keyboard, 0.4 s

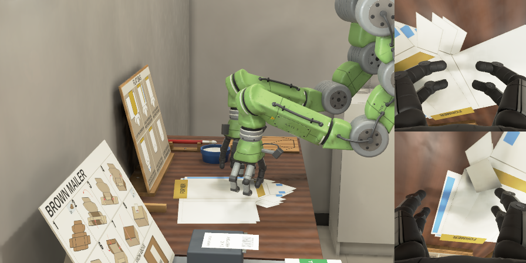R 119 578 1901, -4 99 -12, 36 -10 -93, 120, tips 18 -68 147, 18 68 147, -18 68 147, -18 -68 147. L 135 580 1700, -5 100 5, -43 3 -90, 44, tips 18 31 131, 18 -29 130, -18 -29 131, -18 29 130. Base. Camera 617, 0 24 97, 100 0 0

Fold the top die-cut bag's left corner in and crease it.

R> a13 f2 i2 q16 x1 L> d16 f3 i1 q16 j1
